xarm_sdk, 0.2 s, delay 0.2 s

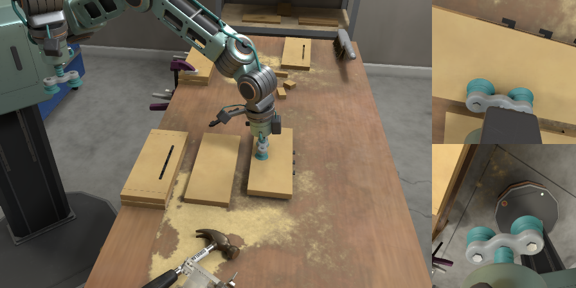R 451 84 235, 0 0 -100, 0 -100 0, 40. L 662 464 22, 9 11 -99, 71 -70 -1, 0. Camera 1227 -99 642, -64 47 -60, 59 80 0
right.set_servo_cartesian([451.0, 84.3, 234.7, -180.0, 0.0, 0.0])
right.set_gripper_position(850)
left.set_servo_cartesian([661.5, 464.4, 22.0, -179.5, -8.0, 45.2])
left.set_gripper_position(0)

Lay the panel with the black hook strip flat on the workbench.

right.set_servo_cartesian([450.3, 84.6, 234.9, -180.0, 0.0, 0.0])
left.set_servo_cartesian([661.2, 464.2, 8.8, -180.0, -8.5, 45.3])
left.set_gripper_position(850)
